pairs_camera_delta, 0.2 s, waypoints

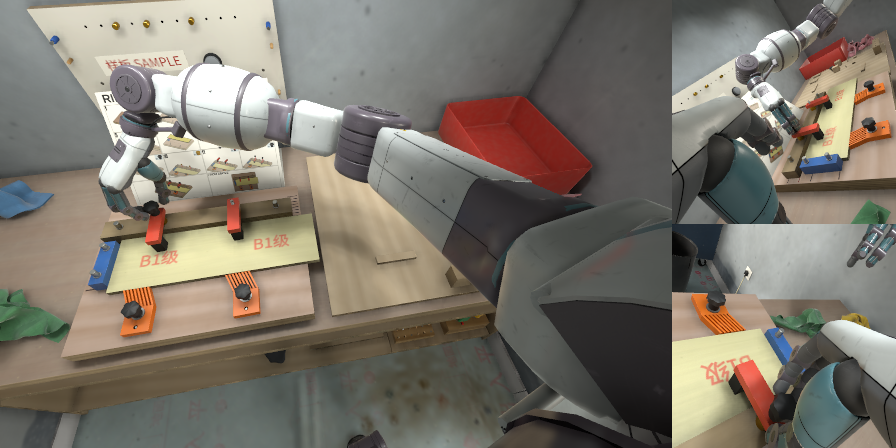R -429 -46 681, 0 58 81, -69 59 -42, 32, tips 22 33 153, 33 86 155, 9 84 155. L -710 94 443, 26 37 89, -71 70 -9, 119, tips 21 14 152, 30 -130 154, 6 -130 154. Base. Head -27 54. Camera 654, 0 -59 -81

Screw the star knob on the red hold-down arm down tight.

R: position x=-1 y=+0 z=-1 rotation rx=-0.5 ry=-6.7 rz=-10.0 grip=-4 thumb thumb_x=+0 thumb_y=+4 thumb_z=+0 index index_x=+0 index_y=+0 index_z=+0 middle middle_x=+1 middle_y=+1 middle_z=+0 | L: position x=+0 y=+0 z=+0 rotation rx=+0.0 ry=+0.0 rz=+0.0 index index_x=+0 index_y=+0 index_z=+0 middle middle_x=+0 middle_y=+0 middle_z=+0 | base forward=+0 left=+0 turn_left=+0.0 | head pan=+0.1 tilt=+0.0
